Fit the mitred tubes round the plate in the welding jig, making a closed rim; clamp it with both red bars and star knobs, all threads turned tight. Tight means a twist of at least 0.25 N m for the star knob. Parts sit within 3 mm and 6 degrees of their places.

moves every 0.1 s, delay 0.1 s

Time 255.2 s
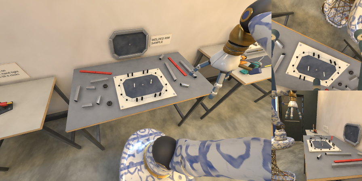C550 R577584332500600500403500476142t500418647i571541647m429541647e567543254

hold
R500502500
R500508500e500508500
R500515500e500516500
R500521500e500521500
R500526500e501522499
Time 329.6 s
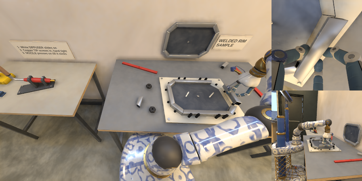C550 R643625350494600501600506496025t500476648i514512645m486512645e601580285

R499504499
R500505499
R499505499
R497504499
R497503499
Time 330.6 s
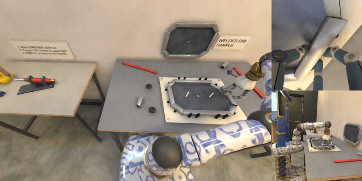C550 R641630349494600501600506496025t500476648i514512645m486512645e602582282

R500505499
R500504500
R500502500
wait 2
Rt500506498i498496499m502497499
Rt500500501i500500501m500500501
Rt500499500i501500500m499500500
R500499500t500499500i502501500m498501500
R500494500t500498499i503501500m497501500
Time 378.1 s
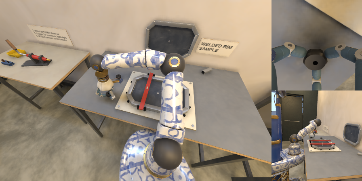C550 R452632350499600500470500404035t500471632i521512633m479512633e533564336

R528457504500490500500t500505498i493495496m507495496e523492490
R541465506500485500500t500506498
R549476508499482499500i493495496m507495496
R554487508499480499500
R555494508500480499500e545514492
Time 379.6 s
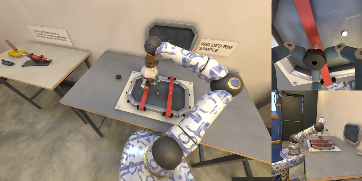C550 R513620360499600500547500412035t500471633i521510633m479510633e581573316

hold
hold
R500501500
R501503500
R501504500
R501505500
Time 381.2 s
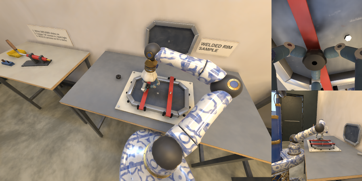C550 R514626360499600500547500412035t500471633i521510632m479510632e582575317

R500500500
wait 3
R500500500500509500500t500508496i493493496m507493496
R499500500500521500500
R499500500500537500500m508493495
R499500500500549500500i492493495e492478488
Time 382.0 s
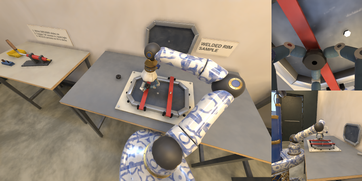C550 R514626360499600500534500406035t500471633i521510633m479510632e582573315

R499500500500555500500
R499500501500556500500
R499500501500555500500
R499500502500556500500i492494496m507492496e485475485
R500500502500556500500
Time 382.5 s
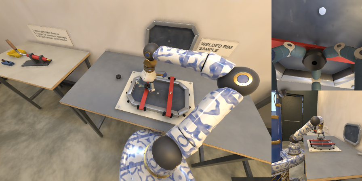C550 R513626360500600500434500424035t500471632i521509633m479511632e576559308

R500500502500556500500
R501500502500556500500
R502500502500556501500
R502500502501556501500
R502500502500556500500
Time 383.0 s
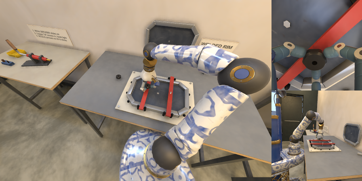C550 R512626361499600500401499517035t500471632i521510633m479510632e564547300

R502499502500556500500
R503499501500556500500
R503500500500557500500
R503500500500556500500
R503499500500555500500
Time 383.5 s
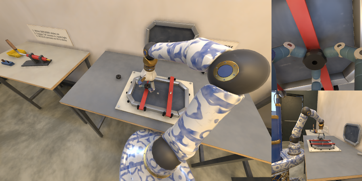C550 R513626361500600500463500593035t500471632i521510633m479510633e549537293

R503499500500556501500
R503499499500557501500
R503499499500556500500
R502499499500555500500
R502499498500556500500
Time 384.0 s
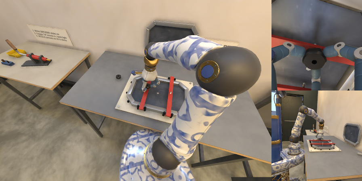C550 R514626361500600500560500580035t500470633i522509633m480510633e539534290

R501499498500556500500e486497494
R501499498500556501500
R501499498500556501500
R500499499500551500500
R500499499500533500500
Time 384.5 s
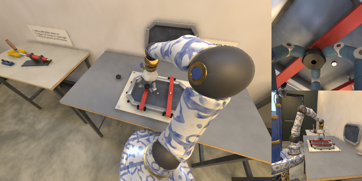C550 R514626360499600500600501500035t500470633i521508633m480510633e534533287

R500499500500513500500
hold
hold
R501499501500499500500t500506497i494496496m505495496
R501499502500496500500t500502499i498498499m502498499
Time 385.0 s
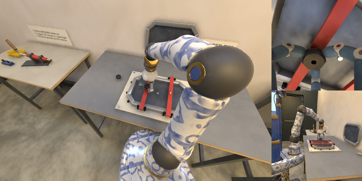C550 R514626360500600500596500471035t500470633i521509633m479509633e533533287

R500499502500486500500t500500501i501500500m500501500
R499498502500473500500t500500501i502500500m500501500
R498497501500457500500t500499503i502500500m499501500
R497496500499446500500t500497504i502501499m499501499
R497496499499442500500t500495506i506504499m495504499
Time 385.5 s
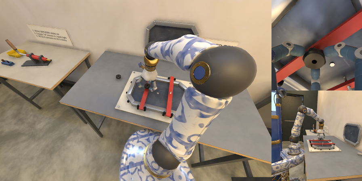C550 R514625361500600500598500519039t500468635i523509634m476511634e535533288

R498495499500440500500t500491510i515510509m487510509e511501501
R500495500500440500500t500487508i515511512m486511512e513502502
R502495502500440500500t500489505i509508510m491507510e519505505
R501496504499440500500t500493502i506505506m494504506e526509510
R499497506499440500500i502502503e529512515
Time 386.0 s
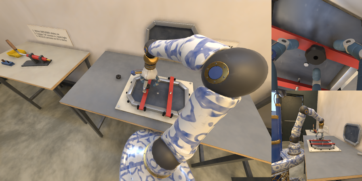C550 R514623361500600500529500596073t500453646i538521644m462522644e542535289

R494498506499440500500t500502500
R489500504500440501500t500502499
R483500498500440501500t500502500
R479500493500444500500
R474500491500461500500
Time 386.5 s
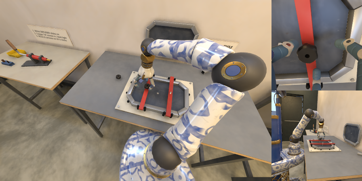C550 R509622363499600499435500576076t500454646i540523647m460523647e557543299

R473500494500481500500
R476500506500491500500
R484500517500493500500t500504500
R496501524500492500500
R509501528501491500500t500504499
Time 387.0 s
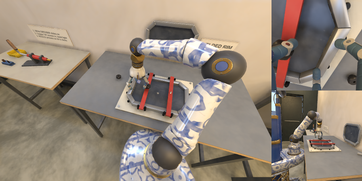C550 R497622364500600499410500543075t500456647i540523647m460523647e556546308

R520501520500491501500t500497500
R525501508500491501500t500493501
R524500493500492500500t500491501
R519501479500492500500t500490501
R508500470500492500500t500492500
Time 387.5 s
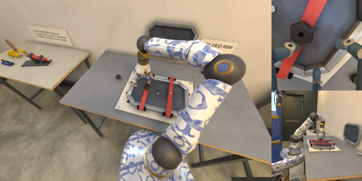C550 R505622369499600499404500529074t500458646i540523647m460523647e560550310

R496500467500493500500t500496500
R485500472500493500500
R478500480499493500500t500503500
R477500496499493500500t500504500
R480500511499492500500t500505500
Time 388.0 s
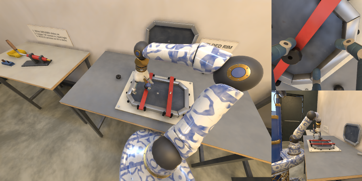C550 R501622356500600500401500512080t500449647i540523647m460523647e562547303

R489500521500492500500t500505500
R498500530501491500500t500507500
R512501527500490500500
R521501517500490501500t500494501
R526501502501491500500t500493501e520508495
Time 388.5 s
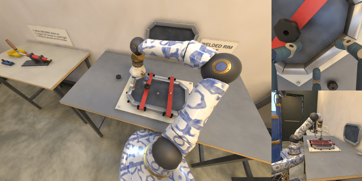C550 R497622364500600499400500500072t500461646i540523647m460523647e559551312

R525501487500492500500t500491501
R518500475500492500500
R508501467500492500500t500496500
R496500468500493500500
R487500474499493500500t500503500
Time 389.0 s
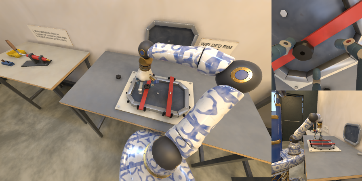C550 R506623356500600500402500482080t500448647i540523647m460523647e568552305

R480500488499492500500t500505500
R477500502499492500500t500505500
R481500515499492500500t500506499
R489501527500491501500t500504499
R502501528500490500500
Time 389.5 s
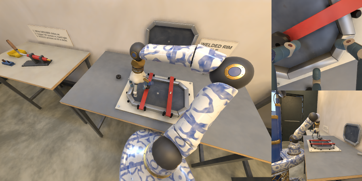C550 R497622355500600499405500469073t500459646i540523647m460523647e564551308

R514501523501490500500t500494501
R523501510501491500500t500493501e517512500
R528501497500492501500t500492501
R526500483500492500500t500493501
R520500472500493500500t500496501
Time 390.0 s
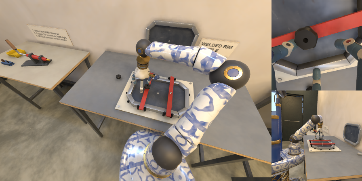C550 R505622360499600500411499453078t500452646i540523647m460523647e568556311

R508501469499493500500t500501500
R497501472499492500500t500504500
R485500482499492500500t500505500
R478500494499492500500t500506500
R477500508500492500500t500507500
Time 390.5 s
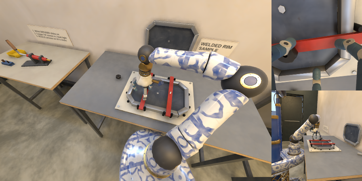C550 R505623348500600499419499442079t500449647i540523647m460523647e574556304

R479500521501491501500e486505524
R491501527500490500500t500497500
R504501526500490500500t500494500
R517501518500491500500t500493500
R527501507500492501500t500492501
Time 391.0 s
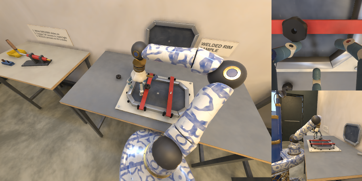C550 R500623357500600499429500430074t500458646i540523647m460523647e569557313

R529500495500492500500
R528500488500490500500
R521500496500479500500
R515500508500467500500t500503500e514523510
R506500514499456500500t500503500e508528521
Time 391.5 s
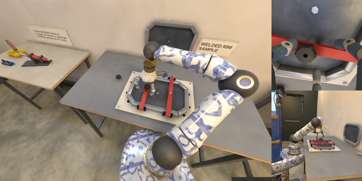C550 R513623356499600500451499413078t500451647i540523647m460523647e579563308

R499500513500452500500e502526524
R497501508500468499500
R499501503500488499500
R500500500
hold
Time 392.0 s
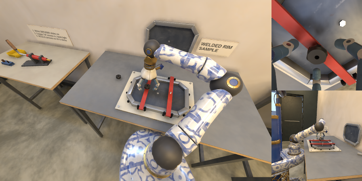C550 R513623360500600499503499400076t500454647i540523647m460523647e580573317

Rt500503498i497499499m503499499
R501502500501505500500t500508493i492496492m507496493
R501504500501509500500t500511489i489494488m511494488
R501504500500514500500t500512488i490494488m511494488
R500504500500517500500t500511492i491495493m510495492
R500504500501517500500i491495496m509495496
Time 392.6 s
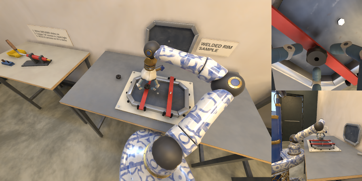C550 R513624361500600500491500400052t500466637i529517636m471517636e580571315

R500503500501516501500i492495499m508495499
R500503500500513501500t500502499i495497499m505497499
R500503500500510500500t500504500i500500499m500500499e500499499
Rt500500501i498500499m501499499
R500501501500502500500t500497500i494497497m505496497
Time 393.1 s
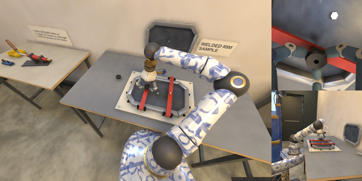C550 R513626361499600500467500406036t500473633i522512633m478513633e580569313

R500500500500501500500t500500499i489495495m510493495
R500500500500503500500t500504497i487493493m512492493
R500500501500505500500
R501500502500509500500
R501500502500519500500t500503499m511494494
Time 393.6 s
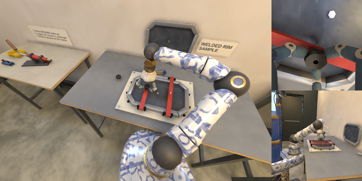C550 R513626360499600500460500408034t500473632i521510632m479512632e580568313

R501500501500530500500
R501499501500543500500e491481488
R501499501500553501500i488496494
R501500501500559501500
R501500501500560500500
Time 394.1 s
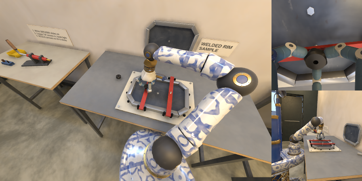C550 R513626360499600500414500449034t500473633i521510632m479512632e576559308

R502499500500560500500e479474483
R502499500500560501500
R502499500500560501500
R502499499500560500500
R501499499500560501500
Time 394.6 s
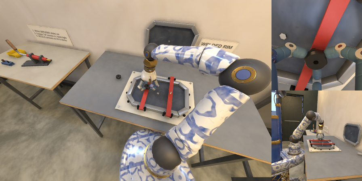C550 R513626360499600500410499543034t500473632i521511632m479512632e564546299

R501499499500560501500
R501499498500560501500
R501499498500560500500i487496494m511493494
R501499498500559500500
R500499498500560501500m510491494
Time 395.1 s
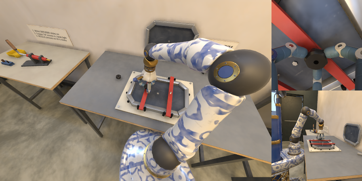C550 R513627361500600500506500600034t500473632i522510632m480514632e547536291

R500499498501560501500i486498493
R500499498500560501500i485500493m509488493
R500499498500560501500m507486493
R500499497500558501500i484503494m505483493
R498499497500545500500t500504498i487501494m503482493
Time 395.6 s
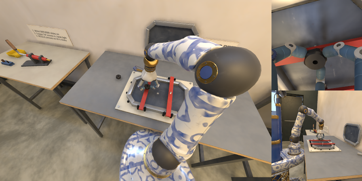C550 R513627361499600500591501542034t500472633i521508632m485519632e537533288

R497499497500530500500m502481494e490498497
R499499499500492500500i488502495m501479493
R498499499t500507497i493499497m500480494
hold
Rt500507497i497496498
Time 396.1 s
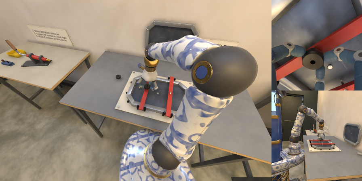C550 R514627361499600501599501516033t500469633i514513630m484517632e536533288

hold
Rt500505498i498497499m503489496
R497499497t500501499i499500499m501497499
Rt500499500i500501500m499500500
Rt500498502i501501500m498500500
R498498498i501500500m497500500
Rt500497504i502500499m497500500
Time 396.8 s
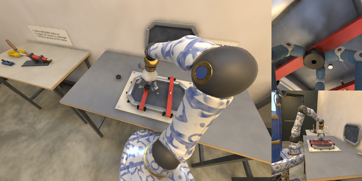C550 R514627361499600501599501516036t500468634i516515631m483518632e536533288

R499498499t500497505i507502500m492502500
R499494500t500497503i512503502m490501502
R498486501500499500500t500499499i514503503m492500502
R495476503500495500500t500501497i508501503m495499502
R490471506500488500500t500502496i502500501m498498501
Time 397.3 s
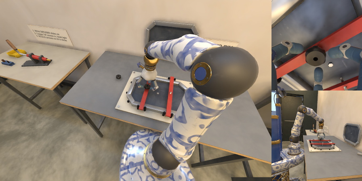C550 R513623361499600501599501517051t500464639i527517633m473519634e535533287

R480476513500477500500i499499501
R472485519500468500500m499499500
R468493522500465499500
R466496522500464499500
R467497522500464500500
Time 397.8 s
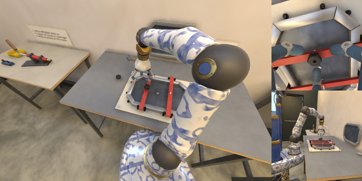C550 R502613368499600501582500557052t500467635i529517635m471517635e540536297

R467498522500464500500e498520539
R467500521500464500500e492520537
R467501521500464500500
R468502521500464500500
R468504521501465500500
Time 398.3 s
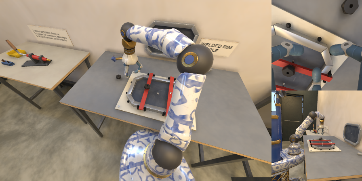C550 R486612379500600500535500594052t500466635i529517635m471517635e538548318

R467507521501465500500
R467511521501465500500
R468519521500465501500
R472525519500468501500
R479532514501476500500
